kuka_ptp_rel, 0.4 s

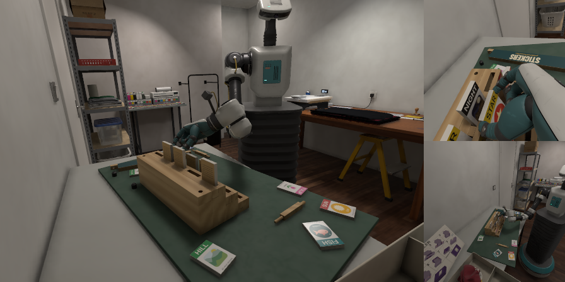R joints 29 0 78 -60 -101 143, 510 -405 151, 51 -58 -64, -76 -65 -3, 34, tips 15 13 124, 15 79 125, 6 45 62, -10 43 56, -22 41 51. Torso joints 395. Base. Camera 1225 -245 387, -96 -6 -29, -5 100 -4

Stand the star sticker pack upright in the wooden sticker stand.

PTP_REL {A1 -1.96, A2 -1.03, A3 1.06, A4 -0.68, A5 0.56, A6 0.82}
GRIP(18.9)
